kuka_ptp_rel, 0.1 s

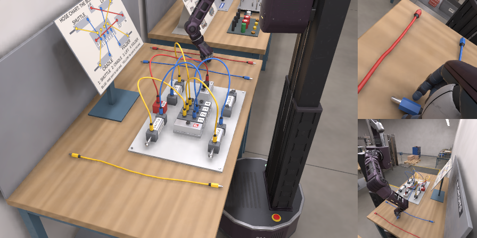R joints 66 51 -125 74 108 -60 -138, 319 -344 878, 7 -18 -98, -91 39 -14, 13, tips 13 21 105, 13 57 105, 5 36 62, -8 34 56, -18 33 50. Torso joints 874. Base. Camera 365 1316 1839, 5 -77 -64, -100 -5 -1

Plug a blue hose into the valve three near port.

GRIP(6.4)
SET_index({index_x 0.0, index_y -2.2, index_z 0.0})
